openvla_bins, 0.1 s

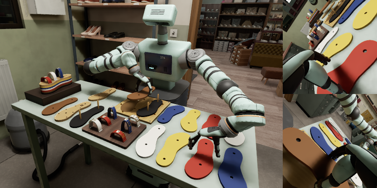R 10 -9 966, -4 93 36, 86 22 -45, 65, tips 12 -1 105, 18 76 105, 4 79 105. L 227 202 632, -6 93 36, 89 22 -41, 80, tips 13 7 104, 18 -85 105, 3 -86 105. Base. Camera 473, 3 -92 -40

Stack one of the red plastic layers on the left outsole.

138 132 123 128 127 128 160 128 128 128 128 128 128 128 128 128 128 128 128 128 128 128 253 128 128 128 128 128 128 128 128 128 128 128 128
